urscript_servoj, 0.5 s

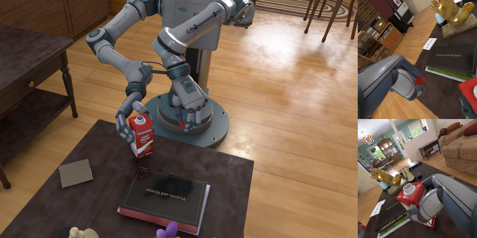R joints 62 33 115 88 -152 -58 150, 742 -43 113, 61 67 -43, 73 -68 -1, 48, tips 15 13 123, 21 77 123, 4 76 123, -12 75 120, -28 74 108. L joints 116 -8 35 38 88 91 -124, 721 82 157, 0 0 -100, -66 -75 0, 19, tips 15 -29 121, 23 -63 123, 6 -63 122, -8 -28 64, -17 -31 56. Torso joints 367. Camera 1324 144 683, -76 -10 -64, -19 98 6
servoj([1.0884, 0.5687, 1.9993, 1.5443, -2.6612, -1.0158, 2.6146]) # right
rq_move(122) # right
set_thumb([0.015, 0.013, 0.123]) # right
set_index([0.021, 0.077, 0.123]) # right
set_middle([0.004, 0.076, 0.123]) # right
set_ring([-0.012, 0.075, 0.120]) # right
set_little([-0.028, 0.074, 0.108]) # right
servoj([2.0304, -0.1337, 0.6088, 0.6569, 1.5403, 1.5848, -2.1696]) # left
rq_move(202) # left
set_thumb([0.015, -0.029, 0.121]) # left
set_index([0.023, -0.063, 0.123]) # left
set_middle([0.006, -0.063, 0.122]) # left
set_ring([-0.008, -0.028, 0.064]) # left
set_little([-0.017, -0.031, 0.056]) # left
set_torso([0.367])

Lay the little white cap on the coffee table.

servoj([1.1674, 0.6374, 1.9901, 1.2836, -2.5335, -0.7250, 2.3521]) # right
rq_move(163) # right
set_thumb([0.014, 0.032, 0.118]) # right
set_index([0.021, 0.070, 0.122]) # right
set_middle([0.004, 0.060, 0.119]) # right
set_ring([-0.012, 0.069, 0.119]) # right
servoj([2.0328, 0.0174, 0.6210, 1.0234, 1.5155, 1.1421, -2.0087]) # left
rq_move(244) # left
set_thumb([0.017, -0.046, 0.115]) # left
set_index([0.022, -0.053, 0.121]) # left
set_middle([0.006, -0.055, 0.119]) # left
set_ring([-0.008, -0.029, 0.063]) # left
set_little([-0.016, -0.031, 0.057]) # left
